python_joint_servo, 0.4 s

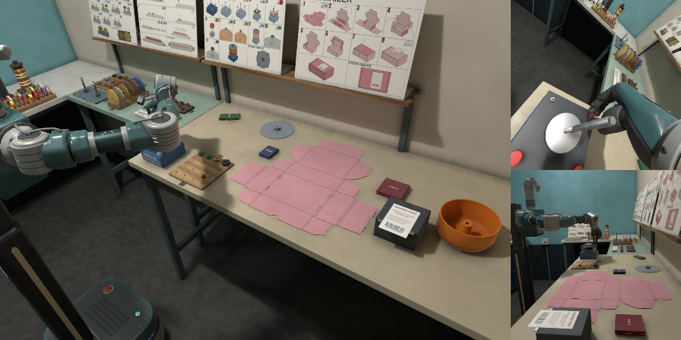R joints 83 35 -83 86 106 -62 -38, 566 -8 122, 1 0 -100, 11 99 0, 4, tips 15 37 124, 23 54 125, 6 57 125, -10 40 63, -22 39 57. Torso joints 657. Base. Camera -198 -1174 834, 60 53 -60, 60 -79 -9
arm.servo_j([1.448, 0.614, -1.441, 1.503, 1.844, -1.089, -0.670])
arm.gripper.move(0.004)
arm.move_thumb(0.015, 0.037, 0.124)
arm.move_index(0.023, 0.054, 0.125)
arm.move_middle(0.006, 0.057, 0.125)
arm.move_ring(-0.010, 0.040, 0.063)
arm.move_little(-0.022, 0.039, 0.057)
torso.move(0.657)
base.move(0.000, 0.000, 0.000)

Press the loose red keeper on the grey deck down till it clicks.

arm.servo_j([1.445, 0.615, -1.440, 1.506, 1.842, -1.087, -0.670])
arm.gripper.move(0.012)
arm.move_thumb(0.015, 0.031, 0.124)
arm.move_index(0.024, 0.060, 0.125)
arm.move_middle(0.006, 0.061, 0.125)
arm.move_ring(-0.010, 0.040, 0.064)
arm.move_little(-0.021, 0.039, 0.058)
